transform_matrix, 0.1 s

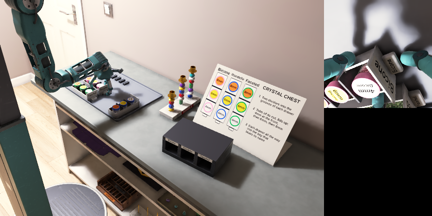R 433 83 880, 0 20 -98, -87 -49 -10, 72, tips 0 -44 152, 38 22 153, -38 22 153. Base. Camera -388 -1073 1728, 62 54 -57, 68 -74 3
matrix: 0.496 -0.869 -0.003 0.433 -0.851 -0.486 0.200 0.083 -0.175 -0.096 -0.980 0.880; gripper: 0.072; thumb: 0.000 -0.044 0.152; index: 0.038 0.022 0.153; middle: -0.038 0.022 0.153
base: 0.000 0.000 0.000

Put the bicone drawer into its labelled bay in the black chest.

matrix: 0.495 -0.869 -0.001 0.433 -0.851 -0.486 0.199 0.083 -0.173 -0.098 -0.980 0.879; thumb: 0.000 -0.044 0.153; middle: -0.039 0.023 0.153
